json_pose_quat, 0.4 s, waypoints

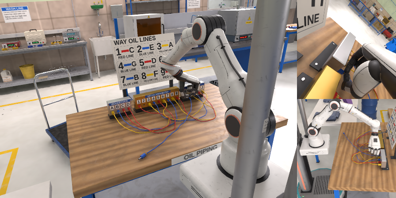R 653 -234 46, -5 -5 -100, -8 -100 5, 0, tips 22 56 155, 27 75 157, 10 64 89, -14 61 80, -31 59 73. Base. Camera -306 532 590, 82 -41 -41, -47 -88 -6
{"arm": {"position": [0.653, -0.234, 0.046], "rotation": [0.025, 0.999, -0.038, -0.026], "gripper": 0.000, "thumb": [0.022, 0.056, 0.155], "index": [0.027, 0.075, 0.157], "middle": [0.010, 0.064, 0.089], "ring": [-0.014, 0.061, 0.080], "little": [-0.031, 0.059, 0.073]}, "base": [0.000, 0.000, 0.000]}

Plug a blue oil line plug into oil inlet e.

{"arm": {"position": [0.657, -0.233, 0.046], "rotation": [0.025, 0.999, -0.037, -0.026], "thumb": [0.024, 0.049, 0.155], "index": [0.026, 0.084, 0.157], "middle": [0.008, 0.061, 0.103], "ring": [-0.014, 0.059, 0.088], "little": [-0.030, 0.056, 0.083]}}
